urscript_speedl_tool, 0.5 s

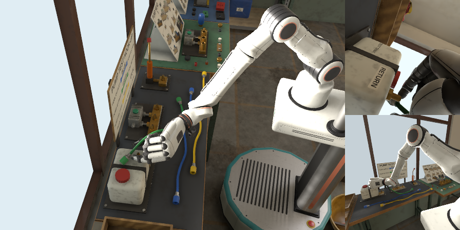R -91 957 736, -97 24 -7, 6 -6 -100, 18, tips 21 39 177, 22 93 178, 9 62 106, -14 57 94, -30 56 84. Camera 1115, 3 72 70, 100 -4 0

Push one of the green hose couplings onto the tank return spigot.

speedl(in_tool([-0.011, 0.001, 0.006, 0.00, 0.00, 0.00]), a=5)
rq_move(251)
set_thumb([-0.001, 0.018, 0.000])
set_index([0.000, -0.020, 0.000])
set_middle([0.000, 0.000, 0.000])
set_ring([0.000, 0.000, 0.000])
set_little([0.000, 0.000, 0.000])
